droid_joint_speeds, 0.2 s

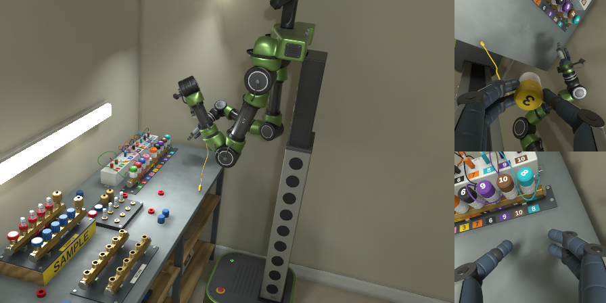R joints 24 -12 111 53 -82 64, 499 -274 142, 57 0 -82, -14 -98 -10, 50, tips 0 -34 146, 12 33 147, -12 33 147. L joints -1 9 140 67 -102 165, 401 44 426, -6 -51 -86, 40 -80 45, 28, tips 0 22 144, 12 -22 145, -12 -22 145. Torso joints 733. Base. Camera -161 1931 1119, 18 -89 -41, -96 -24 10

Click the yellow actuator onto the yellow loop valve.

[0.00, 0.00, 0.00, 0.00, 0.00, 0.00, 0.60, 0.000, 0.000, 0.000, 0.000, 0.000, 0.000, 0.000, 0.000, 0.000, 0.00, 0.07, -0.08, -0.06, -0.01, -0.01, 0.90, 0.000, 0.000, 0.000, 0.000, 0.000, 0.000, 0.000, 0.000, 0.000, 0.000, 0.000, 0.000, 0.00]
